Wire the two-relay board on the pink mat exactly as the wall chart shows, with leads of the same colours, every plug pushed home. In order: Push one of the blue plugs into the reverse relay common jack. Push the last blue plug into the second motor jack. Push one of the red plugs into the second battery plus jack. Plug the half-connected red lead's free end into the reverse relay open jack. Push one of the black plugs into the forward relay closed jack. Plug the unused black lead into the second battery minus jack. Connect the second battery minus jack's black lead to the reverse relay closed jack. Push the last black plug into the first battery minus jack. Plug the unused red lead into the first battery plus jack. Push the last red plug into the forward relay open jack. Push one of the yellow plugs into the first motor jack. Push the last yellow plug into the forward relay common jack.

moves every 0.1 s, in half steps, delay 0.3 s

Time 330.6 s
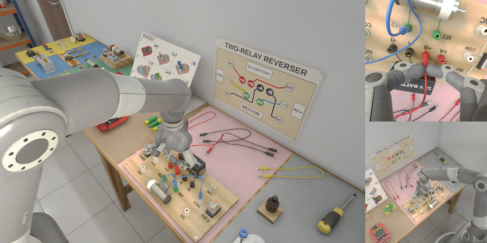C541 R488657379500600500420500560000t500487659i530617663m500509661r470612666e447542302

Ri500496502
R498496499i500497502
Ri500496502
R500496500
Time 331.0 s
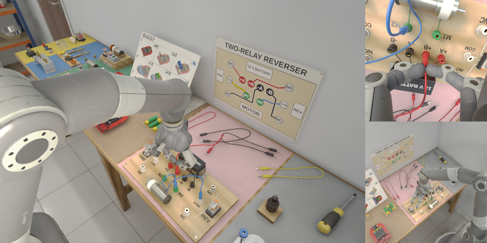C541 R488657379500600500420500560000t500487659i530609669m500509661r470607670e447542302

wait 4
Rt500500498i500505497m500498497r500504497
Rt500495499i500513492m500506499r500513491
Rt500492499i500515489m500510499r500517487
Rt500492499i500514489m500510499r500514489
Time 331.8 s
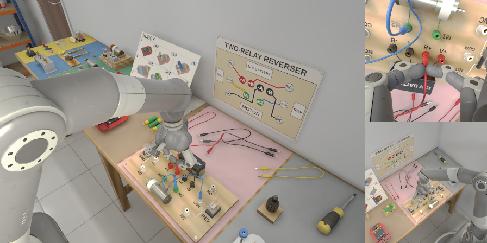C541 R488657379500600500420500560000t500487659i530606670m500509661r470607670e447542302

Ri500508493m500506500
Rt500497500
hold
hold
